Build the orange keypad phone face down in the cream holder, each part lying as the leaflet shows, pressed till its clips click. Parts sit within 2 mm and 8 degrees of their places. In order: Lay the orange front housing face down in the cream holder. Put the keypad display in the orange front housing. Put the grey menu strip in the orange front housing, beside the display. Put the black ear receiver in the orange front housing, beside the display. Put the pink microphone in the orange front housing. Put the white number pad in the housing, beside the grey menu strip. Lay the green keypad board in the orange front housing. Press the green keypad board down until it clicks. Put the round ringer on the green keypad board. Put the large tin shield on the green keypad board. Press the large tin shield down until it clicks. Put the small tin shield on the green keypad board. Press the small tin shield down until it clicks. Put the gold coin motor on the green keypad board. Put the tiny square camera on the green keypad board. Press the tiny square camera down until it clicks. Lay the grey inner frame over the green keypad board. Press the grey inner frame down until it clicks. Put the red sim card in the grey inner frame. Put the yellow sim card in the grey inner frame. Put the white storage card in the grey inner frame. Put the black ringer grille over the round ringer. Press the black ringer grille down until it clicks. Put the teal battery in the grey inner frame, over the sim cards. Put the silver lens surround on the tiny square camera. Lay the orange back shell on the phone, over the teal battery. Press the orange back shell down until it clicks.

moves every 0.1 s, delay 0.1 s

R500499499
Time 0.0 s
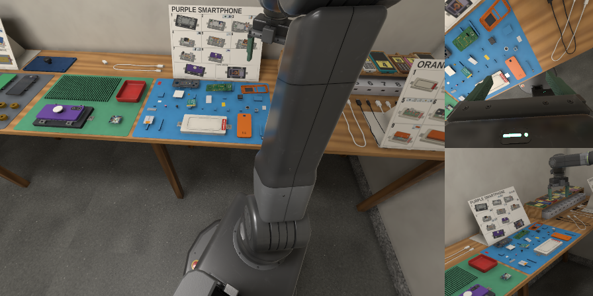C554 R531592398500600500586500450110e522509309

B499505500
B498518500
B496534500
B495545500
B495546500
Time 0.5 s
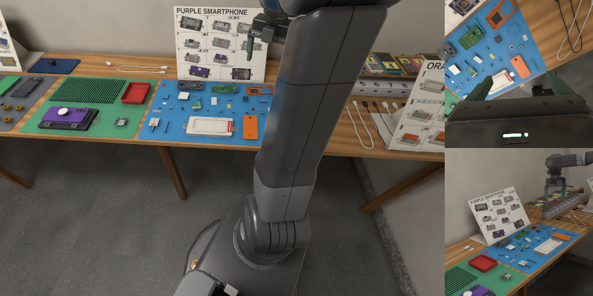C554 R531592398500600500586500450110e521509309

B496537500
B498520500
hold
hold
R501500499
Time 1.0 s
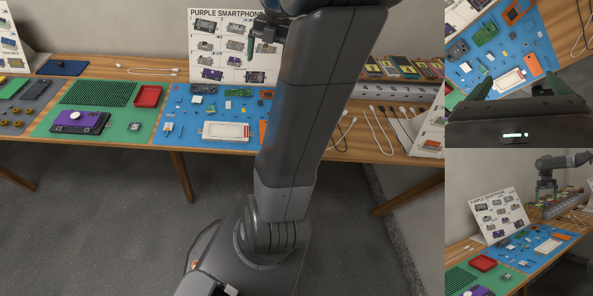C554 R532591398500600500586500450110e522509309

hold
hold
hold
R501500500500501500460
R504505504500503500460
R507510510500507500460
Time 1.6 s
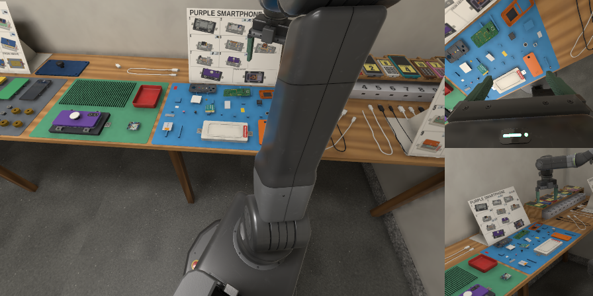C554 R531592399500600500586500449110e522509311

R512517518500512500500
R516524524500515500469
R520530530501519500500
R522534532501521500500
R523537533501522500500
